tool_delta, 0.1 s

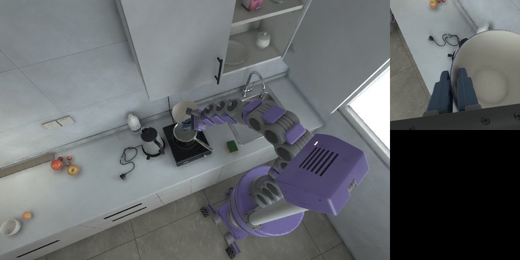R -38 953 535, -66 74 14, -2 -20 98, 14. Base. Camera 2343, 1 88 47, 100 -1 0

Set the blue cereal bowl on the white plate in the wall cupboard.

R474518454496497504486 B500500500
